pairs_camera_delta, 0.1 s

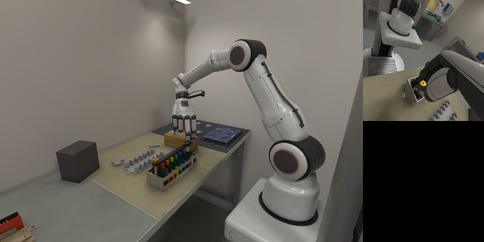R 36 83 926, 1 98 21, 10 21 -97, 15, tips 25 49 175, 33 79 176, 8 91 179, -14 61 80, -31 60 73. Base. Camera 494, -1 -95 -30

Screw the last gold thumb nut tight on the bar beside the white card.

position x=-3 y=-1 z=-2 rotation rx=-0.1 ry=+0.1 rz=+0.3 grip=+22 thumb thumb_x=-2 thumb_y=-13 thumb_z=+1 index index_x=+1 index_y=+19 index_z=+2 middle middle_x=+0 middle_y=+10 middle_z=-1 ring ring_x=+0 ring_y=-4 ring_z=+4 little little_x=+0 little_y=+0 little_z=+4 | base forward=+0 left=+0 turn_left=+0.0
